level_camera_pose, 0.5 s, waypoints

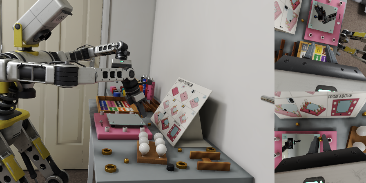R 54 328 1206, 43 88 20, 41 0 -91, 15. L -71 220 1483, 9 88 -47, -98 0 -20, 36. Base. Camera 430, 2 18 98, 100 -8 0
R514582551543588520541500409015 L482555621509588453402500480036 B500500500

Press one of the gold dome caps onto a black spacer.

R513587558543588521544500410000
